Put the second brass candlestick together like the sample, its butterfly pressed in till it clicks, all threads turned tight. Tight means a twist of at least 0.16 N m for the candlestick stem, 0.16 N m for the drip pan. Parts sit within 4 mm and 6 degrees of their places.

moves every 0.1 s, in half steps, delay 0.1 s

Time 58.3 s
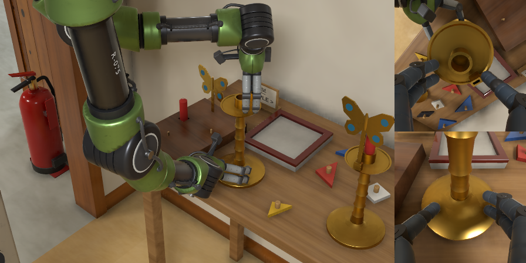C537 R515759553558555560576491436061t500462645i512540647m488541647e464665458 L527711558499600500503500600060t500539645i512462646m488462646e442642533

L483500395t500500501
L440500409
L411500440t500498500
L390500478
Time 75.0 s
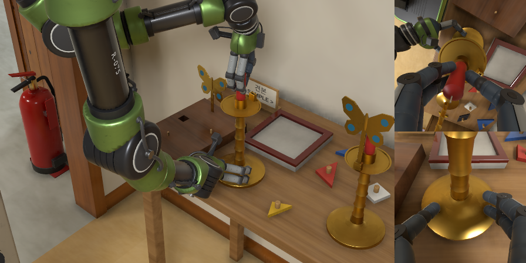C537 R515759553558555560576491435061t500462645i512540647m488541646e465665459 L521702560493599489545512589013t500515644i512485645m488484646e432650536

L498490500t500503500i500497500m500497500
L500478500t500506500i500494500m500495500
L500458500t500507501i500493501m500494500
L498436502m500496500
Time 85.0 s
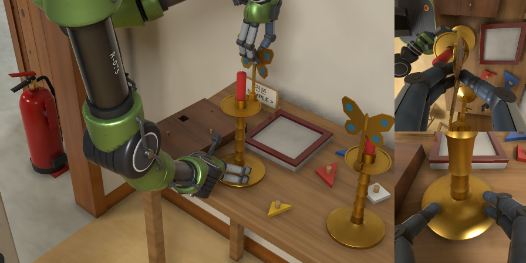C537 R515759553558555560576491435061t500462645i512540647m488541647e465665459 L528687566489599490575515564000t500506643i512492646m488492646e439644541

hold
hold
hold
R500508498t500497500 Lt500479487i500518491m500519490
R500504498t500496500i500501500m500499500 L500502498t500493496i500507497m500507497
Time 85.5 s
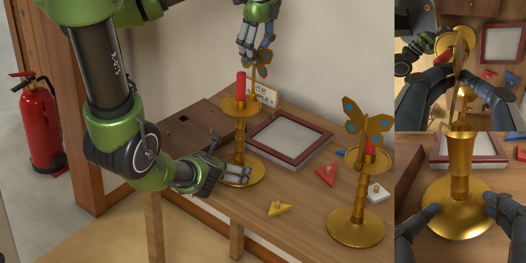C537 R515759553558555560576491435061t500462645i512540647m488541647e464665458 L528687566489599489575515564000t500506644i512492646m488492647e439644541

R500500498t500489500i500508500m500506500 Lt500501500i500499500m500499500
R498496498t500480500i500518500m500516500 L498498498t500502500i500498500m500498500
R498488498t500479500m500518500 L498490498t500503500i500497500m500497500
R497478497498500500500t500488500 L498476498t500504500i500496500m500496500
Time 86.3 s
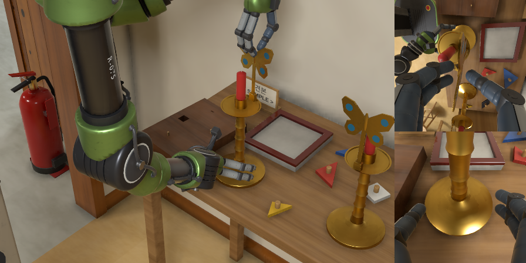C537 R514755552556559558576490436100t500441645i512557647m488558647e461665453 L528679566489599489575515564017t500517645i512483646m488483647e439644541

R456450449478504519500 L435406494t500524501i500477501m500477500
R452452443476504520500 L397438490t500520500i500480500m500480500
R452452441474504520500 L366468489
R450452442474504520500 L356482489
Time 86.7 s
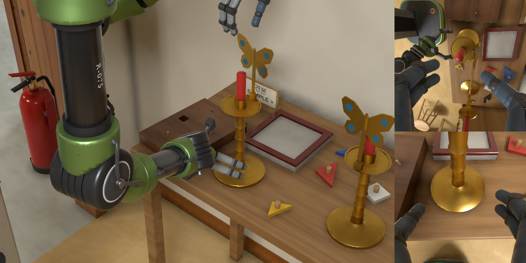C537 R507747543550571550576491436100t500440645i512557647m488558647e453665441 L519665565490599490575515564063t500541646i512460647m488461647e437645541

R453456445476504520500 L366488489i500498500
R458462452477504517500 L385492491t500501500
R471470461483504514500 L414496493
R480478474488502509500 L441498495
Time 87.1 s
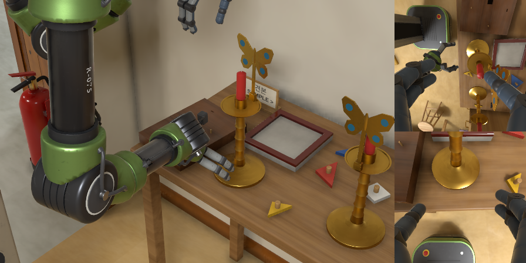C537 R500740535543582539576490436100t500440645i512557647m488558647e449663433 L498663563490599490575514564069t500544645i512457647m488458646e424654539

R488488484493502506500 L467498497
hold
hold
L496500499
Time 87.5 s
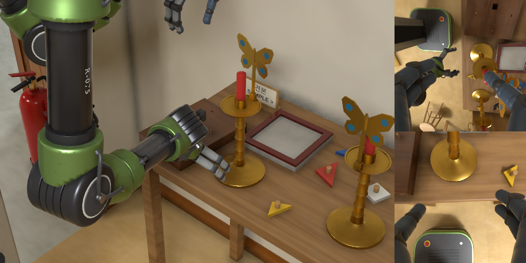C537 R498738532541585535576490435100t500440645i512557647m488558647e448663430 L493663563489599489575515564069t500544645i512457647m488458646e419657538

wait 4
L495498497
hold
hold
hold
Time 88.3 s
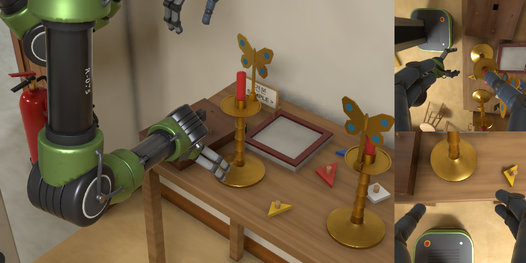C537 R498738532541585535576490435100t500440645i512557647m488558647e448663430 L493663563489599489575515564069t500544645i512457647m488458646e419657538

hold
hold
hold
hold
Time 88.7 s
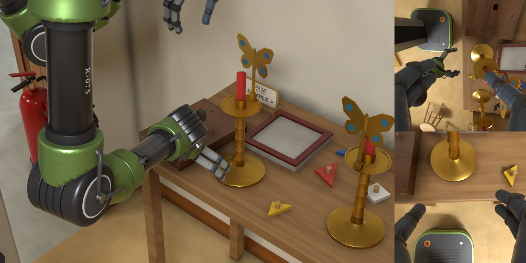C537 R498738532541585535576490435100t500440645i512557647m488558647e448663430 L492663562489599489575515564069t500544645i512457647m488458646e419657538

hold
hold
hold
hold
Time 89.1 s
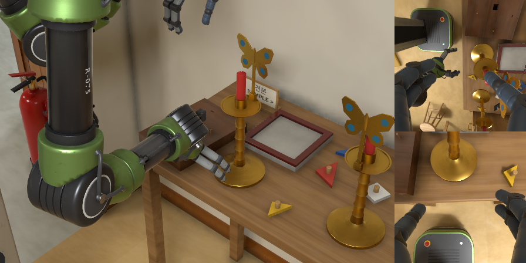C537 R498738532541585535576490435100t500440645i512557647m488558647e448663430 L492663563489599489575515564069t500544645i512457647m488458646e419657538

done
